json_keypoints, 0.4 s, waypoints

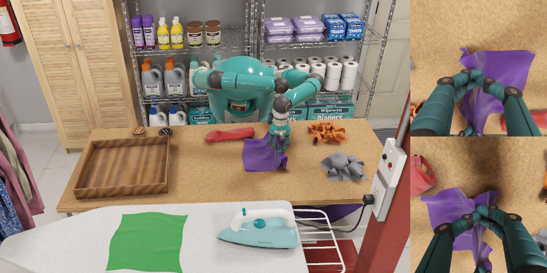R 449 164 96, -1 -1 -100, 4 100 -1, 0, tips 0 -5 142, 12 5 144, -12 6 145. L 620 148 98, 0 1 -100, -3 -100 -1, 0, tips 0 3 141, 12 -1 142, -12 -8 146. Base. Camera 1912 -63 1102, -81 -7 -58, -5 100 -5
{"right": {"points": [450.2, 164.6, 216.4, 449.0, 153.9, 96.4, 449.8, 173.9, 96.3], "thumb": [0.0, -4.6, 142.3], "index": [11.5, 4.9, 144.2], "middle": [-11.5, 6.4, 145.1]}, "left": {"points": [620.7, 147.3, 217.7, 620.1, 138.4, 97.6, 620.8, 158.4, 97.8], "thumb": [0.0, 2.8, 141.4], "index": [11.5, -1.2, 142.4], "middle": [-11.5, -8.1, 145.6]}, "base": [0.0, 0.0, 0.000]}

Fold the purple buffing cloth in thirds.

{"right": {"points": [448.9, 126.9, 227.2, 447.8, 123.9, 106.8, 448.6, 143.8, 108.0], "thumb": [0.0, 11.3, 133.3], "index": [11.5, -7.2, 138.2], "middle": [-11.5, -6.7, 138.4]}, "left": {"points": [619.4, 108.5, 229.6, 618.9, 107.0, 109.2, 619.5, 126.9, 110.6], "thumb": [0.0, -9.4, 134.2], "index": [11.5, 6.2, 138.7], "middle": [-11.5, 7.6, 137.9]}, "base": [0.0, 0.2, 0.000]}
